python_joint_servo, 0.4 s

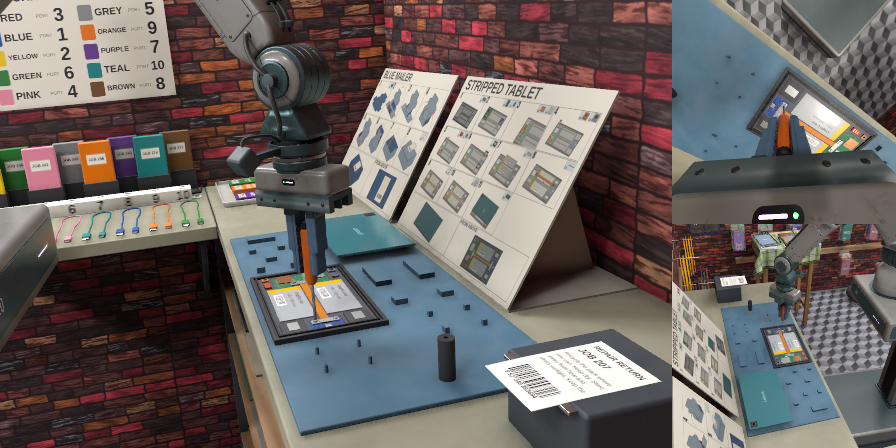R joints -35 43 -42 118 49 37 96, 503 16 91, 1 0 -100, -69 73 0, 15. Torso joints 571. Base. Camera 406 -747 359, 17 95 -28, 98 -19 -8
arm.servo_j([-0.615, 0.759, -0.725, 2.060, 0.861, 0.647, 1.682])
arm.gripper.move(0.015)
torso.move(0.571)
base.move(0.000, 0.000, 0.000)

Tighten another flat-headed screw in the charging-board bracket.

arm.servo_j([-0.715, 0.827, -0.868, 2.060, 0.989, 0.739, 2.210])
arm.gripper.move(0.000)
